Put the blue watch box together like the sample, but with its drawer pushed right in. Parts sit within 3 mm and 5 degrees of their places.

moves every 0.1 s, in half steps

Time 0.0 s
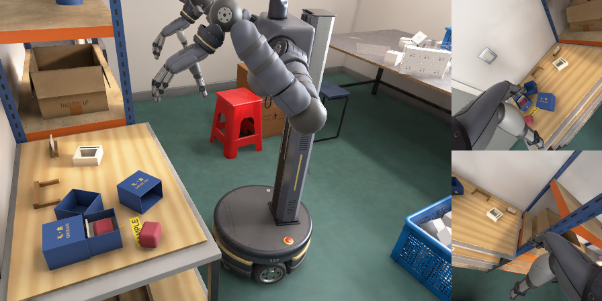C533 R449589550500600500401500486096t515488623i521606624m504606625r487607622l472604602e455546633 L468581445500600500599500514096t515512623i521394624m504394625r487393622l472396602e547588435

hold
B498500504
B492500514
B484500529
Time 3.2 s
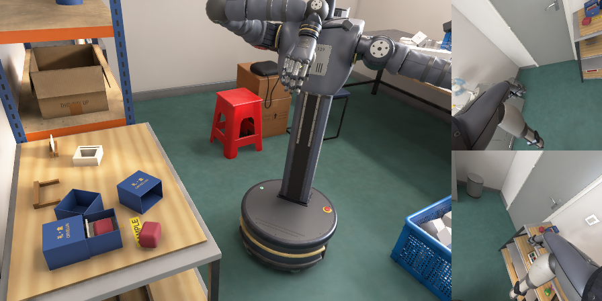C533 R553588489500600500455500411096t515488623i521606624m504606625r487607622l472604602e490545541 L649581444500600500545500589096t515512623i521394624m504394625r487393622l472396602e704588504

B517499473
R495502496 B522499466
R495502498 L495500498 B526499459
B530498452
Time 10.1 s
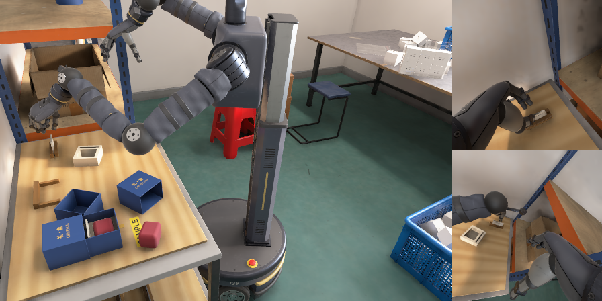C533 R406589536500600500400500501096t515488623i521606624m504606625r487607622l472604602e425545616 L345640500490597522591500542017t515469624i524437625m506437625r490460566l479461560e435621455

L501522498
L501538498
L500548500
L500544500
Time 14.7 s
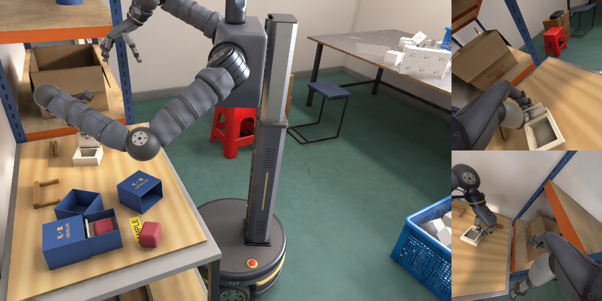C533 R406589536500600500400500501096t515488623i521606624m504606625r487607622l472604602e425545616 L379643496517598505513503401000t515461624i523446625m507446625r490458556l478459551e441617441

L501512498503500499500
L500512500502500496500
L497516501501500492500
L497520501500500491500
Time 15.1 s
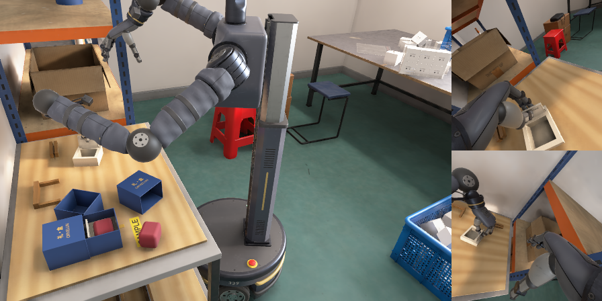C533 R406589536500600500400500501096t515488623i521606624m504606625r487607622l472604602e425545616 L379645495519598507513504401000t515461624i523446625m507446625r490458556l478459551e441618442

L496524500500500491500
L497522501
L500518500
L500512500
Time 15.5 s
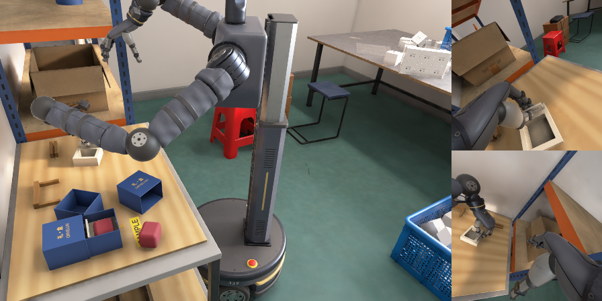C533 R406589536500600500400500501096t515488623i521606624m504606625r487607622l472604602e425545616 L378650496524597507513504401000t515461624i523446625m507446625r490458556l478459551e440619444

L500506500
hold
hold
hold
Lt501495499i500503499m499503499
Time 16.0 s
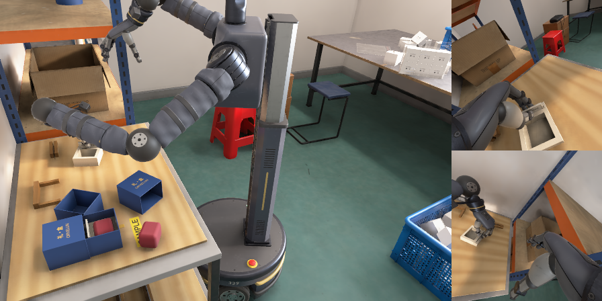C533 R406589536500600500400500501096t515488623i521606624m504606625r487607622l472604602e425545616 L378651496523597507513504401000t515461624i523446625m507446625r490458556l478459551e440619444

L500496500t501500500i500501500m500501500
Lt500501500i500498500m500498500
L500496500t500502500i500497500m500497500
L502482501t500503500i500496500m500496500
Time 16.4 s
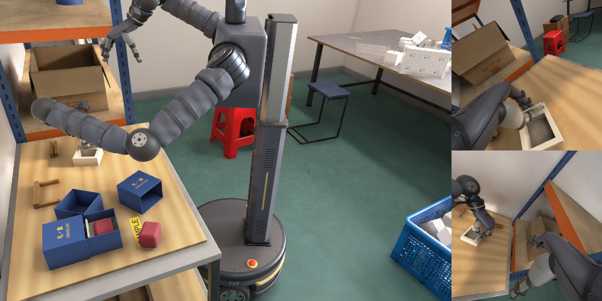C533 R406589536500600500400500501096t515488623i521606624m504606625r487607622l472604602e425545616 L378651495523597507513504401003t515463624i524445626m507444625r490458556l478459551e440619444

L503460499t500508500i500491500m500492500r500501502l500501501
L511436490502504501500t500516500i500484500m500484500r501503503l501503503
L523426478501508503500t500522500i500478500m500478500r500501506l501502505
L547448453499516506500t500526500i500475500m500475500r500500504
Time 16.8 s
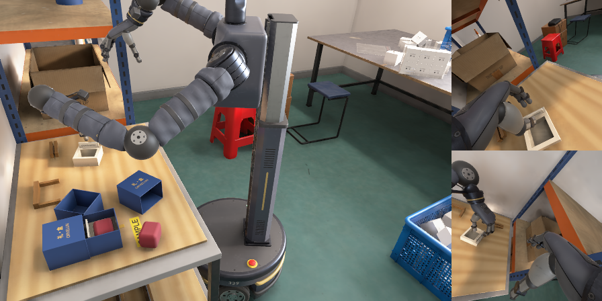C533 R406589536500600500400500501096t515488623i521606624m504606625r487607622l472604602e425545616 L381639493523597507510504401036t515479624i524428626m507428626r490460560l479461554e440616441

L570480428499522508500t500527500i500474500m500474500r500500503
L582498416499526508500t500522500i500480500m500477500r500500502l500500502
L583502417499528508500t500514499r500500502
L583502419500528509500i500494499r500500502l500500502
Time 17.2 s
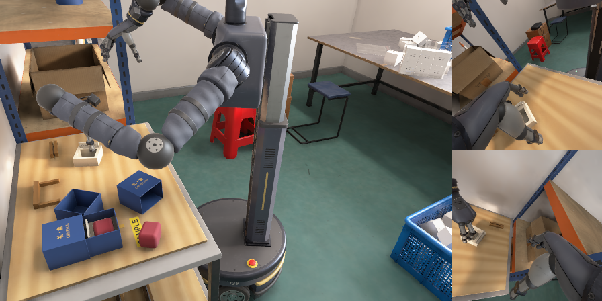C533 R406589535500600500400500501096t515488623i521606624m504606625r487607622l472604602e425545616 L397636477516599502492503400094t515508624i524399626m507398626r490460563l478461557e453614428

L583504419500528509500r500500502e582474434
L583506417500528509500r500500502l501500502
L583508417500528509500
L583510417500528509500
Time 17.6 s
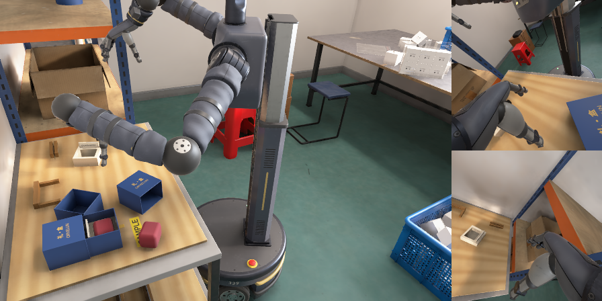C533 R406589536500600500400500501096t515488623i521606624m504606625r487607622l472604602e425546616 L415637459508600499471502404096t515510624i524397625m507396626r490460566l479461559e472607414

L583512419503528508500
L577510423503526508500
L569508430501524507500
L552506449500518504500
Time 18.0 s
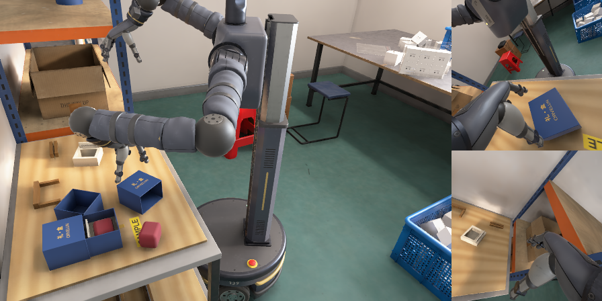C533 R406588535500600500400500501096t515488623i521606624m504606625r487607622l472604602e425546616 L432640442502600500453501412096t515510624i524397625m507396626r490460566l479461559e491583406

L534504467500512504500e519394502
L517502481
hold
hold
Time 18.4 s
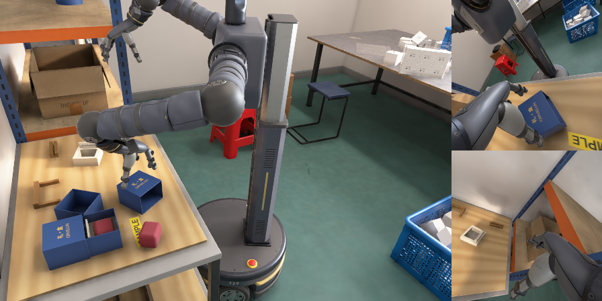C533 R406589536500600500400500501096t515488623i521606624m504606625r487607622l472604602e425546616 L436640438499600500448500415096t515510624i524397625m507396626r490460566l479461559e493569406

hold
L500518500
L502534501
L500538500
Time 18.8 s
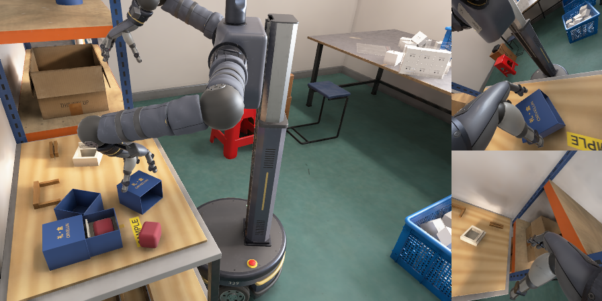C533 R406589536500600500400500501096t515488623i521606624m504606625r487607622l472604602e425546616 L436644438500600500448500414096t515510624i524397625m507396626r490460566l479461559e493571406

L500532500
L500520500
hold
hold
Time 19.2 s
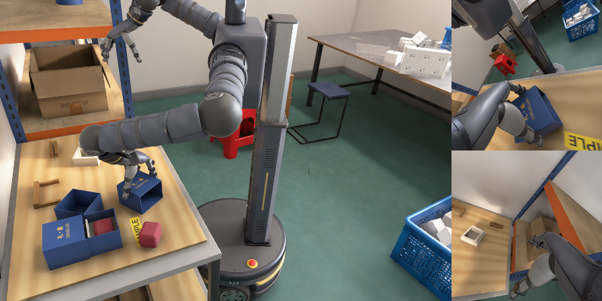C533 R406589535500600500400500501096t515488623i521606624m504606625r487607622l472604602e425546616 L436649437500600500448500414096t515510624i524396625m507396626r490460566l479461559e492575406

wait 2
Lt500494501i500503501m500503500
Lt500493501i500504501m500504500
Li500504500
Lt500501500i500498500m500504500
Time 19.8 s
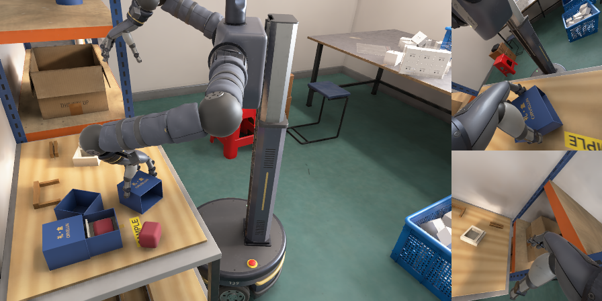C533 R406589536500600500400500501096t515488623i521606624m504606625r487607622l472604602e425546616 L436648437500600500448500414090t515505624i524400626m507400626r490460566l479461559e492575406

Lm500504500
Lm500504500
Lt500494501i500504501m500499500
Lt500488502i499507502m500501500r500499498l500499498
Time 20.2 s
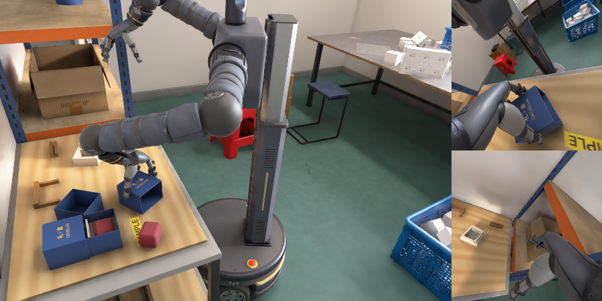C533 R406589536500600500400500501096t515488623i521606624m504606625r487607622l472604602e425546616 L436648437500600500448500414092t515507624i524398625m507402626r490460566l479461559e492575406

L499496502t500485502i499508502m500504500r500500497l500500497
L499482502t500489501m500506500r500500497l501500497
L500462500t500491501i500506501m500506500r500500497l501500498
L498438499r500500497l501499498
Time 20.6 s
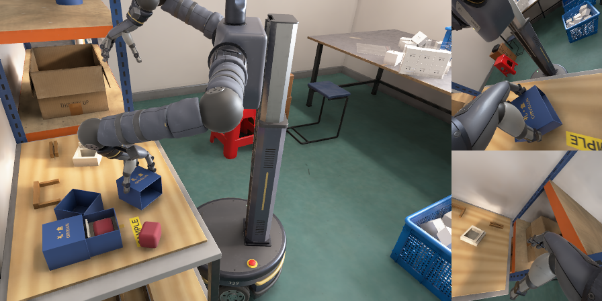C533 R406589535500600500400500501096t515488623i521606624m504606625r487607622l472604602e425546616 L436643437500600500448500414086t515502625i524401626m507402625r490460562l479461556e493572406

L490426502500496500500r500500497l500500498
L464440506500484500500
L438464507498474499500r500500497l500500498
L421480506498466499500e456662509
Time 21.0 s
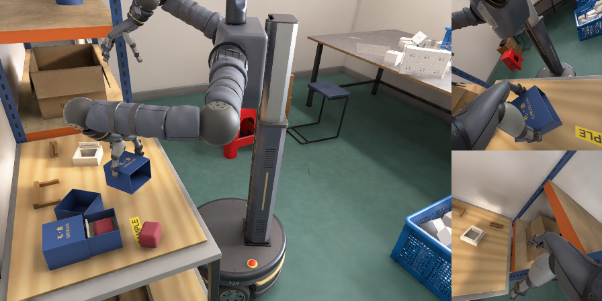C533 R406588536500600500400500501096t515488623i521606624m504606625r487607622l472604602e425546616 L427631439500600499460499408086t515502625i524401626m507402625r491460559l479460553e491581406

L406488508497458501500e432626524
L394492516495454502500r499499498l500499499e420584532
L388494520493452501500e414556536
L387498517494452499500
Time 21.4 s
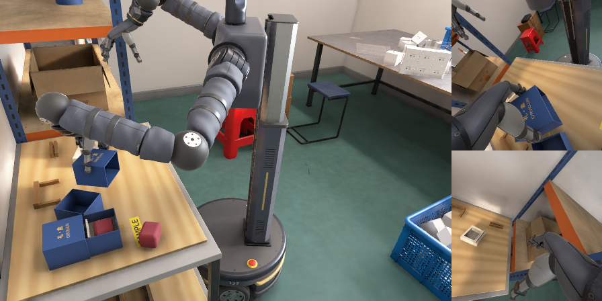C533 R406589536500600500400500501096t515488623i521606624m504606625r487607622l472604602e425546616 L404629441501600496494496400086t515502625i524401626m507402625r490459557l478459552e475602412

L386502514496452500500i500504501r500498499l500499499
L387508513495452502500
L387510513495450502500
L398518511495456502500
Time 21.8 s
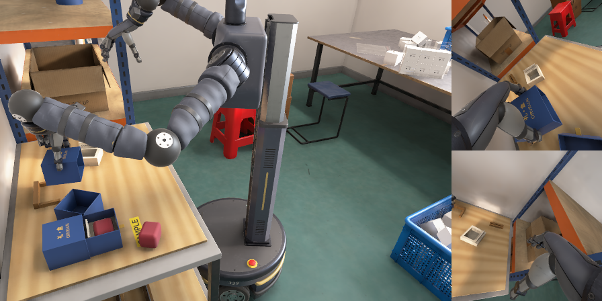C533 R406589535500600500400500501096t515488623i521606624m504606625r487607622l472604602e425546616 L379631444504600494530493405086t515502625i524401626m507402625r490458556l478458551e457606421

L425538510495468502500
L454550505497480503500
L480548500497490501500
L497534497
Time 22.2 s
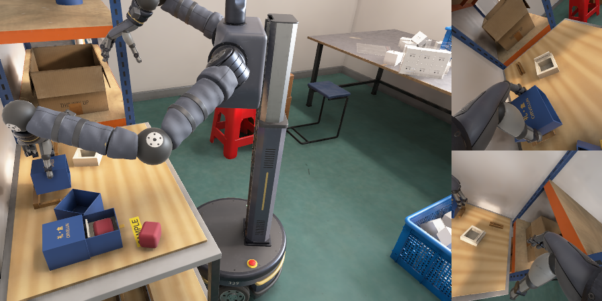C533 R406589535500600500400500501096t515488623i521606624m504606625r487607622l472604602e425546616 L371640444505600492542491410086t515502625i524401626m507402625r490458556l478458551e451609426

L500518500499500502500
L500506500
hold
hold
hold
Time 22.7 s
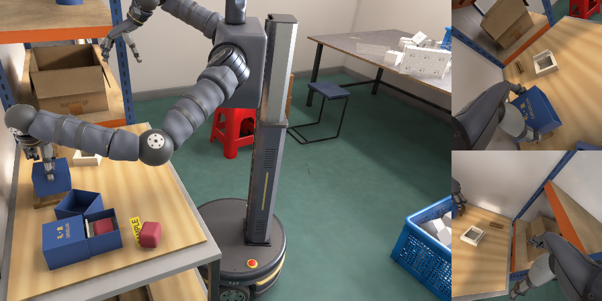C533 R406589536500600500400500501096t515488623i521606624m504606625r487607622l472604602e425546616 L371642444504600492542491410086t515502625i524401626m507402625r490458556l478458551e452610426

L500508500
L501514498501498498500
L502518501
L499516502
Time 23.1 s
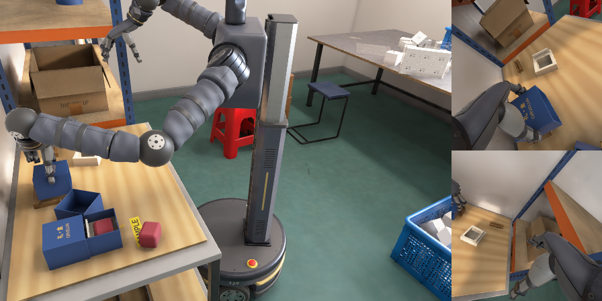C533 R406589536500600500400500501096t515488623i521606624m504606625r487607622l472604602e425546616 L371644444505600492543491410086t515502625i524401626m507402625r490458556l478458551e452611427

L498510505
L497504507502500501500
L499506502505500502500
L502508495509500504500
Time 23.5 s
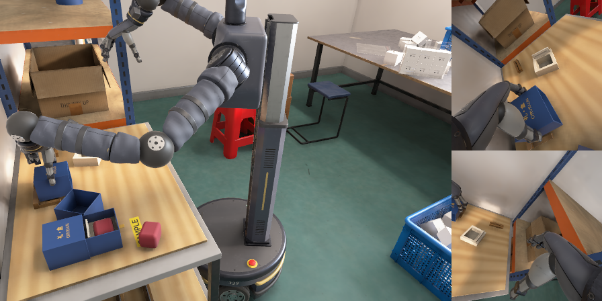C533 R406589536500600500400500501096t515488623i521606624m504606625r487607622l472604602e425546616 L370646445504600494543493410086t515503625i524401626m507402625r490458556l478458551e452612427

L505510494511500505500
L503512493509500504500
L502508496505500502500
hold
